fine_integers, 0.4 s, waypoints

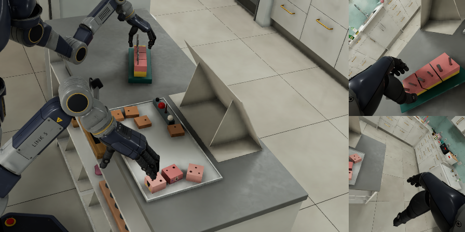R 468 -362 361, 0 0 -100, 100 0 0, 96, tips 15 -12 123, 21 106 124, 4 106 125, -13 107 122, -28 104 102. L 452 633 107, -1 -1 -100, -100 -6 1, 65, tips 15 -6 125, 21 -86 126, 4 -87 125, -13 -87 122, -28 -89 109. Base. Camera 505 -1142 1151, 6 78 -63, 100 0 9
46829,-36215,36142,-22200,-22201,14,9600,1495,-1202,12307,2111,10563,12424,395,10632,12533,-1255,10667,12163,-2814,10435,10223,45159,63265,10688,22732,-21469,59,6534,1509,-621,12464,2147,-8647,12573,410,-8664,12538,-1258,-8698,12181,-2764,-8868,10940,0,0,0

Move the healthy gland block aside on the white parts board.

46819,-36242,36135,-22187,-22189,-2,9600,1492,-1200,12307,2112,10562,12425,393,10631,12533,-1256,10666,12164,-2815,10434,10224,47189,56262,14465,22471,-21805,24,5782,1512,-1294,12466,2136,-8253,12572,411,-8347,12539,-1258,-8497,12181,-2768,-8671,10940,-20,4,-1
